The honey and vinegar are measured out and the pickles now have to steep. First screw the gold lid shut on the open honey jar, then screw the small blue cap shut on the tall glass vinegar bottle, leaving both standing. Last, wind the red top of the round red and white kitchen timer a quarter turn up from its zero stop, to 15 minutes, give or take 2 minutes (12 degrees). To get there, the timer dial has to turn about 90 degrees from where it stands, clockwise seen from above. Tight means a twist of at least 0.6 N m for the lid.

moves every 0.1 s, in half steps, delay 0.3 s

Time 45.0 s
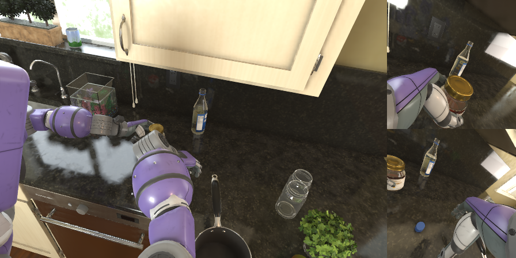C538 R506646369500600500572500569093t515493624i521601626m504601626r487601622e505597278 L480658429581556483479500402060t516490624i521417625m504414625r487415622e362637414

R495500504500468503500 L457530575500458503500
R496500502500476500500 L464532565500462503500
R497500500500486500500 L473528549500470503500
R498500499500494500500 L480526532499480502500
L491516513
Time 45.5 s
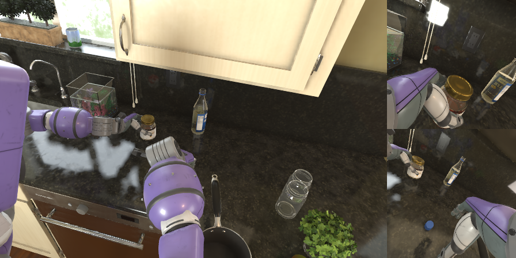C538 R504647370500600500541500591093t515493624i521601626m504601626r487601622e508601273 L468665452580558515519500402060t516490624i521417625m504414625r487415622e359637413

L498510503500496500500
R500500500
L498500499
hold
hold
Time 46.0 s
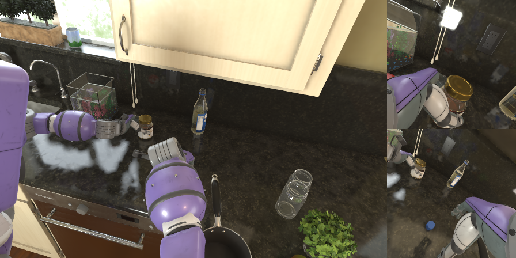C538 R504647370500600500537500593093t515493624i521601626m504601626r487601622e508602273 L465670459577558525531500405060t516490624i521417625m504414625r487415622e361640414

hold
Rt500499500i500501500r500499500
Rt500498500i501502500m501501500r500481499
Rt500496499i502504499m501503500r501451483
Rt500496499m502505500r502444459
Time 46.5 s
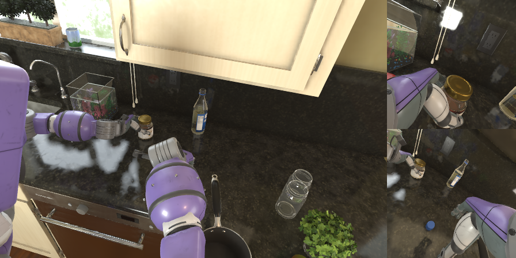C538 R504647370500600500537500593093t515493624i521601626m504601626r487601622e508602273 L465671459577558525531500405060t516490624i521417625m504414625r487415622e361640414

Ri502503499r502462447
hold
Rr501499484
Rr500500496
Rt500502501i500497501m500497500 L500500500t501475496i499513499m500509499r500504500
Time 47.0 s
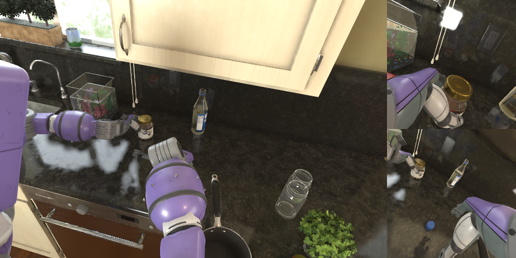C538 R504647370500600500537500593096t515488623i524605625m506606626r489540575e508602273 L464671459577558525531500405060t516490624i521417625m504414625r487415622e361640414

Rt500508502i500491501m500492500r500500499 Lt500491500i500504500m500503500r500501500
Rt500511501i500488500m500489499 Lt500501500i500499500m500499500r500499500
Rt500513501i500490500m500489500 Lt500501500i500499500m500499500r500498500
Rt499511500i500491500m500488500 Lt500501500i500498500m500498500r500498500
Rt499510500i500488500m500488500 Lt500501500i500498500m500497500r500497500
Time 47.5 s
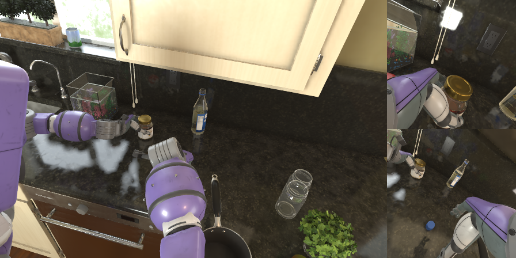C538 R504647370500600500537500593091t515493624i524598626m506601626r490540566e508602273 L464671459577558526531500405061t515491625i521416625m504413625r487415622e361640414

Rt500510500m500489500 Lt500506500i500494500m500494500r500494500
Rt500503500i500501500m500499500 Lt500510500i500490500m500490500r500490500
Rt501514499i499497500m500494499r500501498 Lt500512500i500489500m500489500r500489500
Rt500501500i500498500m500498500r500501500 Lt500507500m500493500r500493500
Rt500499500i500500499m500499500r500500501 Lm500499500r500498500
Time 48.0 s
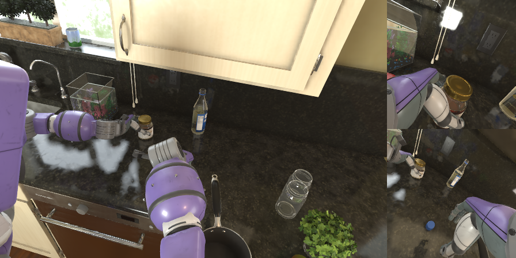C538 R504647370500600500537500593057t515510625i524581626m506583625r490540566e508602273 L464671459577558525531500405072t515496625i521411625m504408625r487409622e361640414

Rt500497500i500499500m500500501
hold
Rm500499500
hold
hold
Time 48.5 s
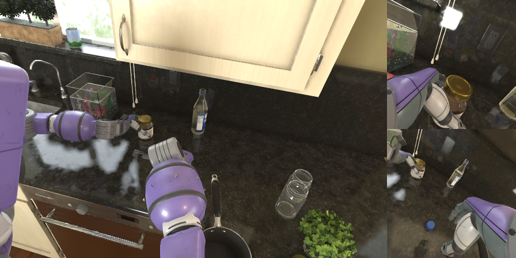C538 R504647370500600500537500593053t515513625i523581625m506581626r490540566e508602273 L464671459577558525531500405089t515505625i521402625m504401625r487401622e361640414

L500498500
L498486499
L494470498
L491450496
R499500502 L492434497500502500500
R503500507500502503500 L500424503500504500500
R505500511500506503500 L515418510497506500500e513484506
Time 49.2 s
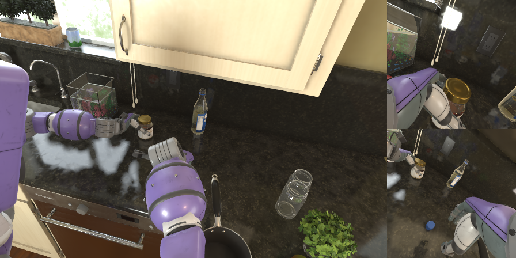C538 R504647370500600500537500593051t515513625i523580626m506580625r490540566e508602273 L464669459577558525531500405089t515505625i521402625m504401625r487401622e361639414

R506502519500510503500 L541424521497510500500e542498512
R504508525500514503500 L564432530499514502500e565510516
R498520530499516502500 L584452537499518504500e591512517
R493532531500516500500 L597474539500518507500
R486546531501512498500 L607494535501514506500
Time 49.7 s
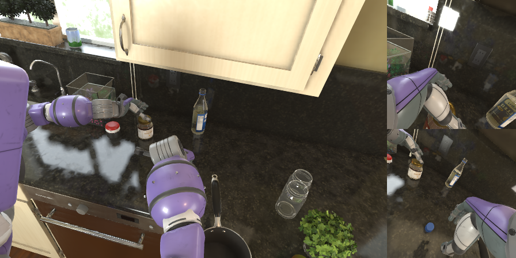C538 R504647372498600500541500591051t515513625i523580626m506580625r490540566e508603275 L467648460578559521527499404089t515505625i521402625m504401625r487401622e363635415

R484556530500508497500 L607510528502510504500
R483560527500506497500 L603518523502506504500
R488554524500504497500 L587518519502502504500
R491540516501502498500 L562516512
R493526510501502498500 L540512506502498501500
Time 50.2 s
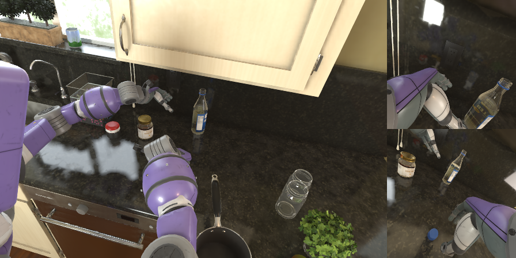C538 R502657381498600500551501586051t515513625i523580626m506580625r490540566e506606285 L493642469577563509512499401089t515505625i521402625m504401625r487401622e392638417

R497512505 L518506503
hold
L499502502
hold
Rt500502500i500498500m500497500 Lt500498500i500503500m500502500r500502500
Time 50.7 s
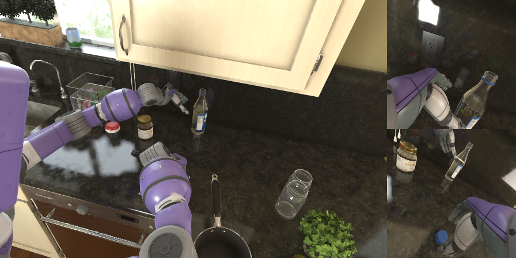C538 R500666385500600500554500584051t515513625i523580626m506580625r490540566e505610291 L508645472576565508511500401089t515505625i521402625m504401625r487401622e408637414

R500506500t500504500m500498500r500500499 L507504500t500497501i500502501m500501500r500503500
R500514500t500502500m500498500 L519508501t500487502i500507501m500504500
R501524498t500505499i500497499m500497499 L535514502t500499500i500499500m501500500
R503530500t499500500i501500500m500499500 L545518502t500492500i500505500m500503500
R502532501t500499500r500500501e499506504 L549518503t500484500i500509501m500505500
R500528500i500501500e500508503 L547518503t500504499i500498500m500501500
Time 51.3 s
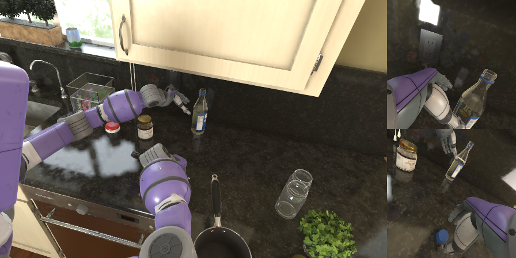C538 R500668385500600500554500584047t515516625i523578626m506578625r490540566e505611291 L511646472576565509512500401078t515498626i521406626m504403625r487404622e410637413

R500524500t500499500m500501500 L544518504i500495499
R500522500 L538514505m500498500
R500516500 L529510503t500505499
R500510500 L518508503
R500504500 L507504500
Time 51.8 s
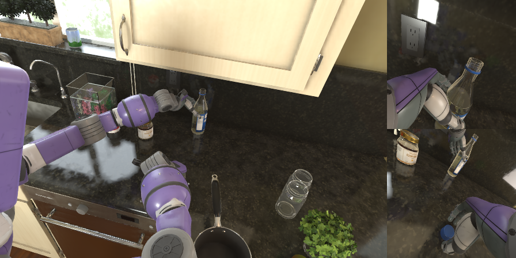C538 R500676385500600500553500584046t515516624i524577625m506578625r490540566e505614291 L523651473576565508511500401079t515499625i521406626m504405625r487404622e424635407

hold
hold
hold
Rt500505500i500495500m500495500 Lt500495500i500504500m500505500r500504500
hold
Rt500505500m500495500 Lt500495500i500504500m500505500r500504500
